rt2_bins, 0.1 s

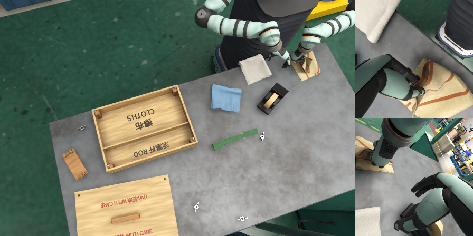R 387 -211 1003, 0 0 -100, 71 71 0, 60, tips 13 3 105, 18 76 105, 4 76 105. L 367 -28 910, 9 68 -73, -3 74 68, 0, tips 13 -31 105, 19 -40 105, 3 -40 105. Base. Camera 842 -850 2091, -29 10 -95, 31 95 1

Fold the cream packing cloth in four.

0 128 128 128 128 128 128 66 128 128 128 128 128 128 128 128 128 127 128 128 128 128 128 255 128 128 128 128 128 128 128 128 128 128 128 128
